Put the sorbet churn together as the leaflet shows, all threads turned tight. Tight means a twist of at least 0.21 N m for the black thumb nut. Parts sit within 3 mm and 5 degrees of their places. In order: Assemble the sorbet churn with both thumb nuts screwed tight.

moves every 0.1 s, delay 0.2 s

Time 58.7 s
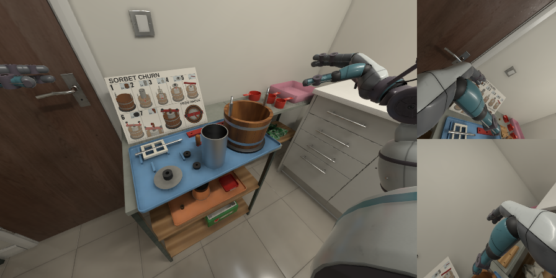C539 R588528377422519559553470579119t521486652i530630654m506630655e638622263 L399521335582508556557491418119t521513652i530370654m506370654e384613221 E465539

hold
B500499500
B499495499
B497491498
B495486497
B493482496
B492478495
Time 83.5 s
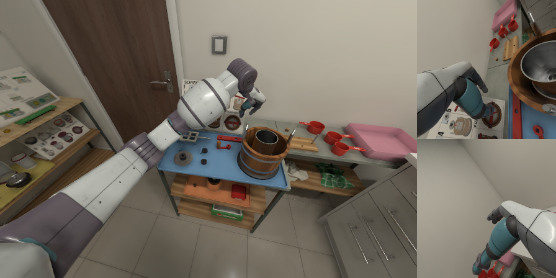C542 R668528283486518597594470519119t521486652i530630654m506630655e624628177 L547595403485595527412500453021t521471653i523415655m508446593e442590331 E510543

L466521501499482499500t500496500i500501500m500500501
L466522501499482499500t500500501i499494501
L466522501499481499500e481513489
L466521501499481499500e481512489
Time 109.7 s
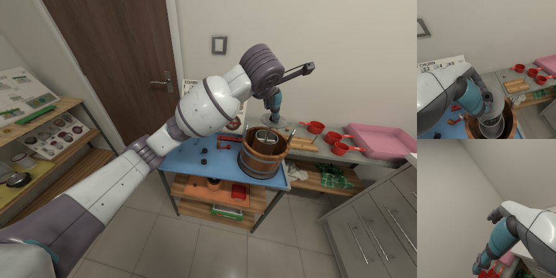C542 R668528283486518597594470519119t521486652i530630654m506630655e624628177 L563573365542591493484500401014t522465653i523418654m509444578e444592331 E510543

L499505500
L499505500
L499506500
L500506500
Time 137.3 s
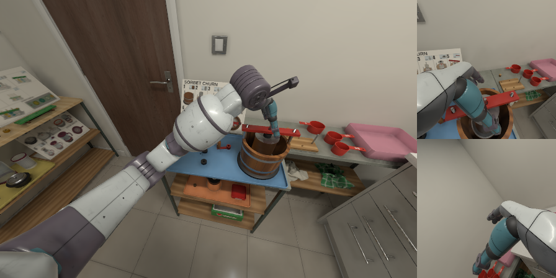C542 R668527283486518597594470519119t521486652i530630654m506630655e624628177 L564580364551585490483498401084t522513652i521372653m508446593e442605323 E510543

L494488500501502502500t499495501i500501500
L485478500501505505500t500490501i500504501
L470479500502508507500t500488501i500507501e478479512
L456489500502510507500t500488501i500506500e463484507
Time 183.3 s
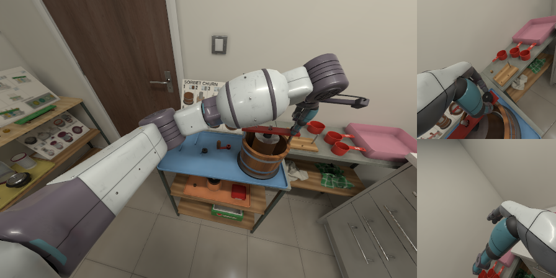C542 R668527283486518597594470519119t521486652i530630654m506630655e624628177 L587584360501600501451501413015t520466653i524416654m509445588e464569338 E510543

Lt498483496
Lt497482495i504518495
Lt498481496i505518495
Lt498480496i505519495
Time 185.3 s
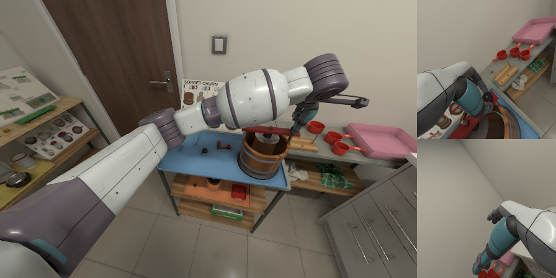C542 R668527283486518597594470519119t521486652i530630654m506630655e624628177 L587584360501600501451501413014t521465653i523417654m509445588e464569338 E510543

Lt498482496i504518495
Lt498482496i505518495
Lt498481496i505519495
Lt499480496i505519495
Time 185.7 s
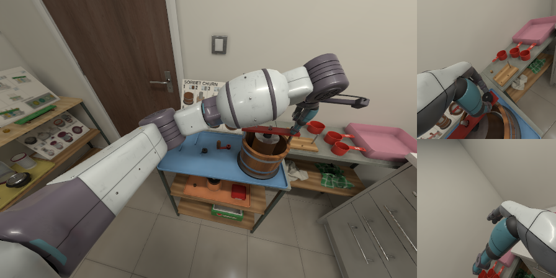C542 R668527283486518597594470519119t521486652i530630654m506630655e624628177 L587584360501600501451501413012t517464653i526418654m509445588e464569338 E510543

Lt500479497i503519495
Lt502479497i501519495
Lt504480497i499519495
Lt497497500i503504500
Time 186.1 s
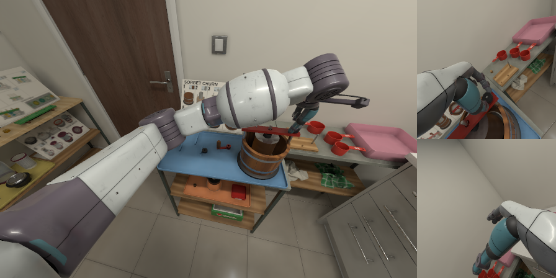C542 R668527283486518597594470519119t521486652i530630654m506630655e624628177 L587583360501600501451501413005t508459653i536423655m509445588e464569338 E510543

Lt496500500i504501500
Lt495501499i504499499
Lt499503499i500497499
Lt506508500i493493500
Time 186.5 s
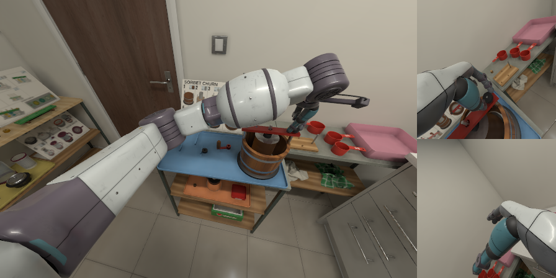C542 R668527283486518597594470519119t521486652i530630654m506630655e624628177 L587583360501600501451501413002t503457653i542425655m509445588e464569338 E510543

Lt514510500i486491500
Lt517508500i484492500
Lt513502499i489498499
Lt507493499i495508499
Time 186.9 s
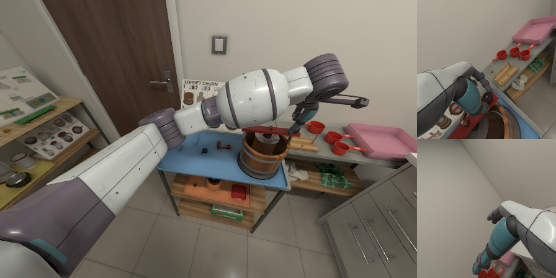C542 R668527283486518597594470519119t521486652i530630654m506630655e624628177 L587584360501600501451501413014t512465653i532417655m509445588e464569338 E510543

Lt503485497i499516497
Lt502482496i501518496
Lt499483496i503518495
Lt498483496i504518495
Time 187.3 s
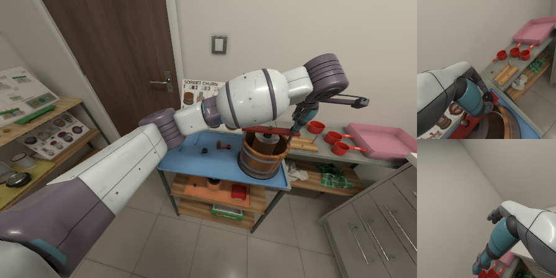C542 R668527283486518597594470519119t521486652i530630654m506630655e624628177 L587584360501600501451501413013t521464652i523418654m509445588e464569338 E510543

Lt497482496i505518495
Lt497481496i505519495
Lt497480496i506519495
Lt497479496i505520495
Lt498478496i503521494
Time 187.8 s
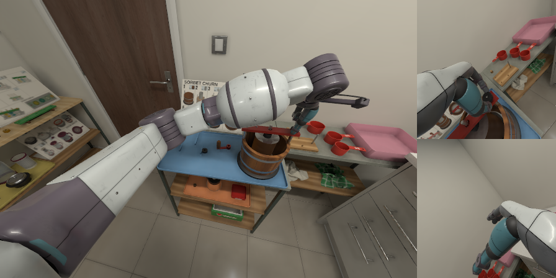C542 R668527283486518597594470519119t521486652i530630654m506630655e624628177 L587583360501600501451501413012t517463653i527418655m509445588e464569338 E510543

Lt499478496i500521494
hold
Lt501487498i498513497
Lt495494499i501505499
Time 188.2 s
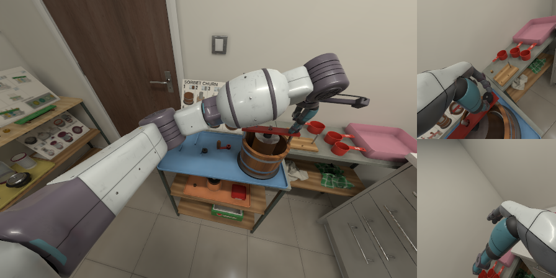C542 R668527283486518597594470519119t521486652i530630654m506630655e624628177 L587583360501600501451501413006t511460654i538423655m509445588e464569338 E510543

Lt491498498i504500499
Lt494501498i502498499
Lt503506499i496494499
Lt513510500i488491500
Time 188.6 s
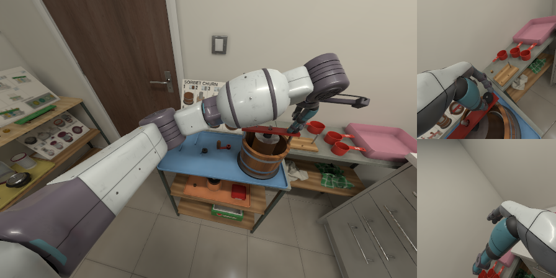C542 R668527283486518597594470519119t521486652i530630654m506630655e624628177 L587584360501600501451501413003t504458654i541425655m509445588e464569338 E510543

Lt517509500i484492500
Lt498499500i501501500
Lt501501501i498500501m500501503
Lt506503501i493499501m500501505
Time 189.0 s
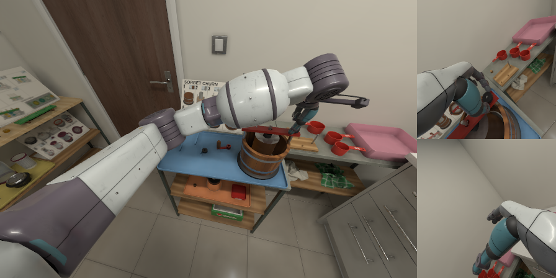C542 R668527283486518597594470519119t521486652i530630654m506630655e624628177 L587584360501600501451501413015t514466653i530416654m509445588e464569338 E510543

Lt510504500
hold
Lm500500501
L500500501
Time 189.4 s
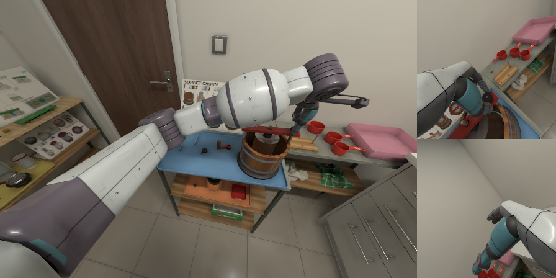C542 R668527283486518597594470519119t521486652i530630654m506630655e624628177 L587584360501600501451501413018t519468654i524414655m509446592e464569338 E510543

L500500502
L500500502499501501500
hold
L500500500500500500500
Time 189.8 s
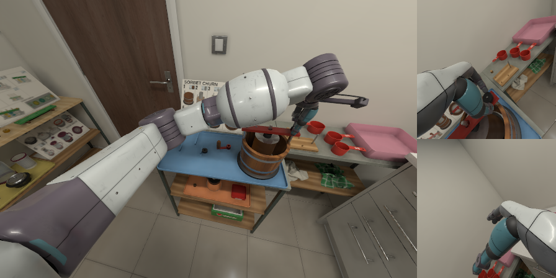C542 R668527283486518597594470519119t521486652i530630654m506630655e624628177 L587584360500600500451501413018t521469653i523414655m509446593e464569338 E510543

hold
Lt500499500i500503500
Lt500495500i500506500
Li500507500
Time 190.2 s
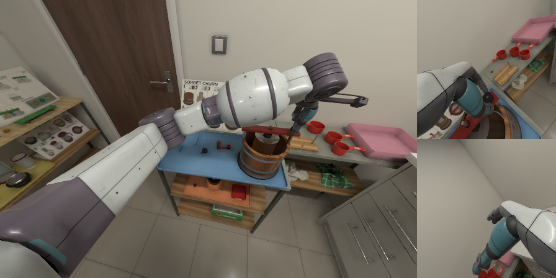C542 R668527283486518597594470519119t521486652i530630654m506630655e624628177 L587584361500600500450500413018t521469653i523414655m509446593e464569338 E510543

Lt500499500i500506500
Lt501492498i501509497m500500499
Lt502483495i503518494m500501496
Lt503477493i504523492
Lt503476493i504524492m500500496
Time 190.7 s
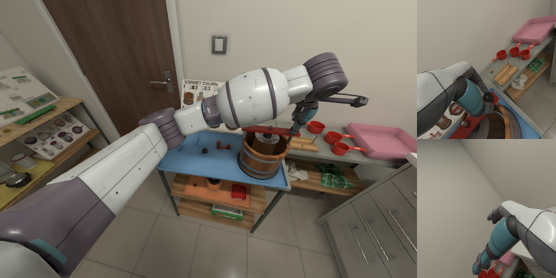C542 R668527283486518597594470519119t521486652i530630654m506630655e624628177 L587584361500600500450500413014t521467653i523419656m509446593e464569338 E510543

Lt503475492i504525491m500500496
Lm500500496
Lt503475492m500500496
Lm500500496
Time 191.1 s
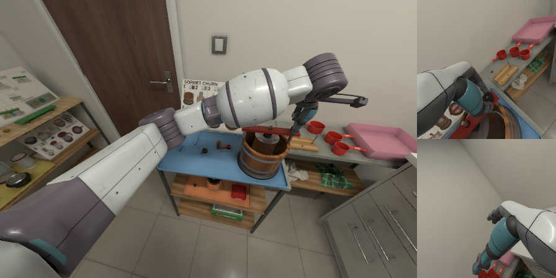C542 R668527283486518597594470519119t521486652i530630654m506630655e624628177 L587584361500600500450500413012t521465653i523420655m509446587e464569338 E510543

L500499500500503500500m500500496
L500499500500506500500
L500499500500508500500m500499497
L501499500500508500500
